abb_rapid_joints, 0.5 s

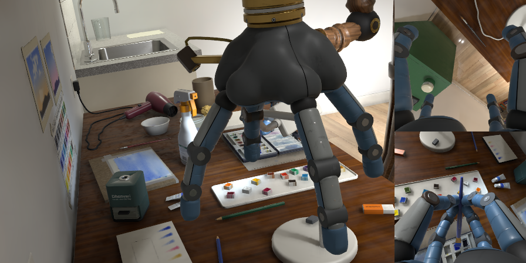R joints -19 -17 1 115 39 -62 69, 491 48 124, 35 69 -63, 60 -68 -42, 8, tips 0 -14 177, 14 2 177, 2 14 177, -13 -2 176. L joints 2 62 69 72 -56 -99 24, 679 661 289, 0 0 -100, 0 -100 0, 195, tips 0 110 179, 110 0 179, 0 -110 179, -110 0 179. Torso joints 502. Base. Camera 848 1082 526, -17 -93 -34, -97 22 -12
T_ROB_R: MoveAbsJ [-18.5,-17.2,1.4,114.6,39.4,-62.5,69.1], vmax, fine, tool0;
T_ROB_R: g_MoveTo 8.1;
T_ROB_R: Set_thumb [0.0,-13.9,176.7];
T_ROB_R: Set_index [14.2,1.7,177.2];
T_ROB_R: Set_middle [1.8,13.7,177.2];
T_ROB_R: Set_ring [-13.3,-2.4,176.4];
T_ROB_L: MoveAbsJ [2.4,62.0,68.9,72.0,-56.5,-98.9,23.6], vmax, fine, tool0;
T_ROB_L: g_MoveTo 195.4;
T_ROB_L: Set_thumb [0.0,109.7,178.8];
T_ROB_L: Set_index [109.8,0.0,178.8];
T_ROB_L: Set_middle [0.0,-109.8,178.8];
T_ROB_L: Set_ring [-109.8,0.0,178.8];
Set_torso [501.9];
Set_base [0.0,0.0,0.0];

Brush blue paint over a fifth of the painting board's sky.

T_ROB_R: MoveAbsJ [-18.4,-17.4,1.2,114.7,39.6,-62.4,69.2], vmax, fine, tool0;
T_ROB_R: g_MoveTo 0.0;
T_ROB_R: Set_thumb [4.0,4.0,164.8];
T_ROB_R: Set_index [-10.7,-14.0,159.2];
T_ROB_R: Set_middle [-14.4,-10.1,160.4];
T_ROB_R: Set_ring [6.7,14.2,163.3];
T_ROB_L: MoveAbsJ [2.5,62.0,68.9,71.9,-56.5,-98.8,23.7], vmax, fine, tool0;
Set_base [-0.1,-0.2,0.0];
